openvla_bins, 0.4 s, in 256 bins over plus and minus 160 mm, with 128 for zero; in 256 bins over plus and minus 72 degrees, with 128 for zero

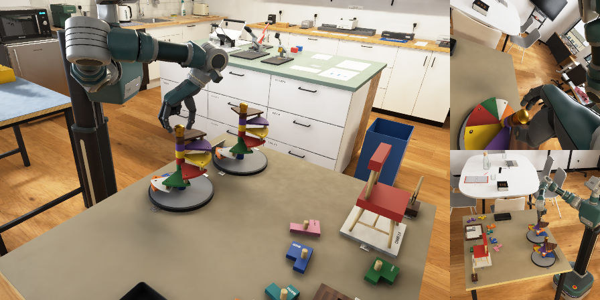R -136 -70 932, -4 88 48, -95 12 -29, 41, tips 15 19 124, 24 75 125, 6 75 125, -10 40 66, -21 39 60. Base. Camera 623, 4 -88 -48

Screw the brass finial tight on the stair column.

128 128 127 131 55 88 108 128 128 128 128 128 128 128 128 128 128 128 128 128 128 128 128 128 128
